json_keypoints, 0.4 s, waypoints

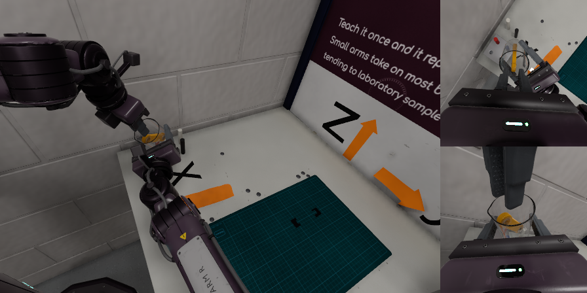R 525 -121 949, 84 54 -7, 52 -75 42, 70. L 480 -114 1009, 36 -9 -93, -24 -97 0, 21. Camera 149 -392 1378, 68 14 -72, 29 -95 9
{"right": {"points": [424.4, -185.7, 957.5, 501.7, -87.1, 930.2, 548.3, -154.5, 968.1]}, "left": {"points": [437.5, -103.3, 1120.7, 475.3, -133.4, 1009.0, 485.1, -93.8, 1009.1]}}

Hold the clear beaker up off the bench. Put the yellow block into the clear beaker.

{"right": {"points": [460.0, -197.9, 957.2, 541.0, -104.6, 929.2, 582.8, -167.1, 960.1]}, "left": {"points": [372.4, -66.1, 1178.5, 410.2, -96.2, 1066.8, 420.0, -56.6, 1066.9]}}
